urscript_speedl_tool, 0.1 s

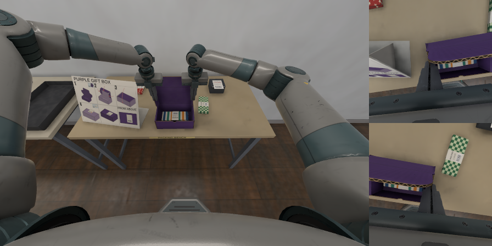R 50 491 571, 0 99 15, 100 -1 3, 2. L -176 493 569, 0 99 15, 100 0 -1, 2. Base. Head 0 52. Camera 684, 0 79 61, 100 0 0

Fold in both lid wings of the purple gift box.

speedl(in_tool([-0.079, 0.001, 0.041, 0.03, 0.67, 0.12]), a=5) # right
rq_move(255) # right
speedl(in_tool([-0.082, 0.001, 0.036, -0.05, 0.67, -0.06]), a=5) # left
rq_move(255) # left
set_base([0.000, 0.000, 0.00])
set_head([0.00, 0.00])
